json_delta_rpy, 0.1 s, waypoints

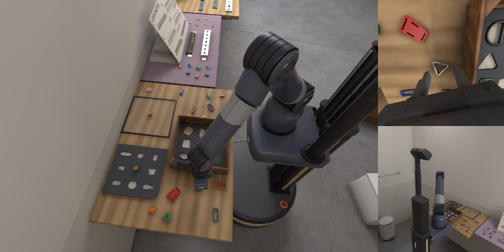R 375 294 39, 0 -1 -100, 21 -98 1, 51. Base. Camera 381 596 871, 6 -56 -83, -99 -12 1

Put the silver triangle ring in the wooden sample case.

{"arm": {"position": {"x": 0.4, "y": -0.4, "z": -1.2}, "rotation": {"roll": 0.4, "pitch": 0.1, "yaw": 0.0}}, "base": {"forward": 0.4, "left": 0.4, "turn_left": 0.0}}
